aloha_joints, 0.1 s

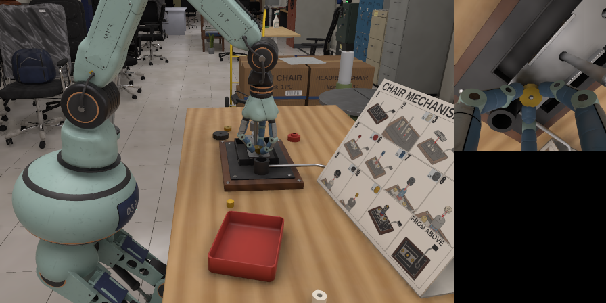R joints -5 10 114 6 46 -24, 395 58 911, -2 9 -100, 91 42 2, 21, tips 0 -18 146, 16 11 147, -17 7 146. Torso joints 194. Base. Camera 454 -907 1304, -14 91 -39, 99 15 0
[-0.089, 0.172, 1.991, 0.099, 0.810, -0.413, 0.15, 0.000, -0.018, 0.146, 0.016, 0.011, 0.147, -0.017, 0.007, 0.146, 0.194, 0.000, 0.000, 0.000]

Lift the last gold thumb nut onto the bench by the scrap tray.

[-0.092, 0.172, 1.990, 0.100, 0.813, -0.922, 0.04, 0.000, -0.007, 0.140, -0.001, -0.002, 0.137, 0.000, 0.002, 0.138, 0.194, 0.000, 0.000, 0.000]
